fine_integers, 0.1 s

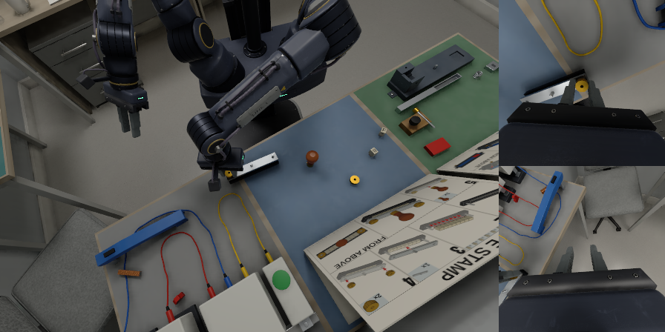R 317 -407 165, 50 -33 -80, -65 -75 -10, 32. L 458 -173 55, 0 0 -100, -28 -96 0, 24. Camera 734 -87 705, -40 -3 -92, 18 98 -12
31692,-40713,16530,26668,-10444,9250,3208,45792,-17343,5519,-31098,4419,-37,2386

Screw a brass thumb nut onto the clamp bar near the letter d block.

31707,-40708,16525,26668,-10441,9247,3208,45695,-17335,5434,-29221,11520,-20,1320
